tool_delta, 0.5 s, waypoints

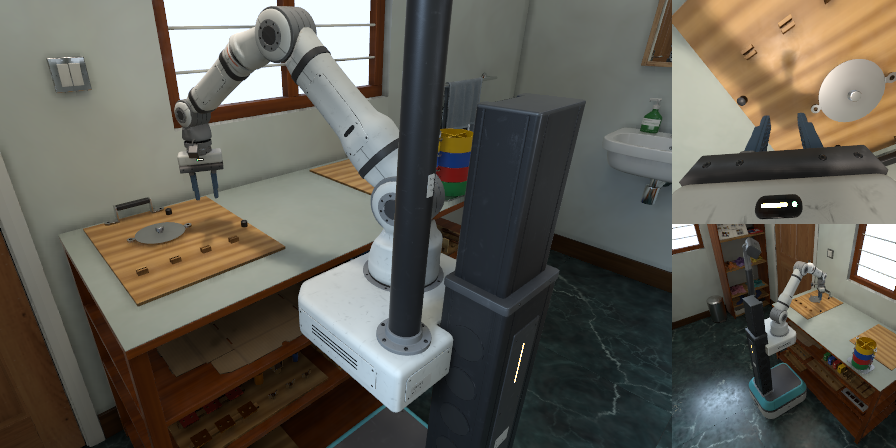R -363 426 1083, 2 100 0, -97 2 -26, 38. Base. Camera 541, 0 43 90, 100 1 0

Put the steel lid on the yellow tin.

R504639547499498459500 B500500500
